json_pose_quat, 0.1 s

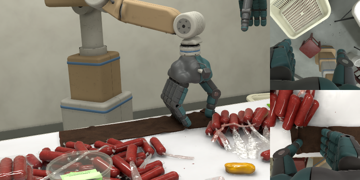R 607 -372 787, 0 0 -100, -73 -68 -1, 66, tips 0 -59 181, 43 32 183, 14 32 183, -14 32 183, -43 32 183. L 653 242 994, 0 0 -100, 0 -100 0, 156, tips 0 97 180, 43 -93 183, 14 -93 183, -14 -93 183, -43 -93 183. Camera 965 -1367 1157, -46 84 -27, 88 47 -5
{"right": {"position": [0.607, -0.372, 0.787], "rotation": [0.003, -0.917, 0.400, -0.002], "gripper": 0.066, "thumb": [0.000, -0.059, 0.181], "index": [0.043, 0.032, 0.183], "middle": [0.014, 0.032, 0.183], "ring": [-0.014, 0.032, 0.183], "little": [-0.043, 0.032, 0.183]}, "left": {"position": [0.653, 0.242, 0.994], "rotation": [0.000, -1.000, 0.000, 0.001], "gripper": 0.156, "thumb": [0.000, 0.097, 0.180], "index": [0.043, -0.093, 0.183], "middle": [0.014, -0.093, 0.183], "ring": [-0.014, -0.093, 0.183], "little": [-0.043, -0.093, 0.183]}}

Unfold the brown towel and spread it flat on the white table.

{"right": {"position": [0.603, -0.372, 0.781], "rotation": [0.019, -0.916, 0.400, -0.005], "gripper": 0.067, "thumb": [0.000, -0.059, 0.180], "index": [0.043, 0.033, 0.184], "middle": [0.014, 0.033, 0.184], "ring": [-0.014, 0.033, 0.184], "little": [-0.043, 0.034, 0.184]}, "left": {"rotation": [0.001, -1.000, 0.000, 0.001]}}
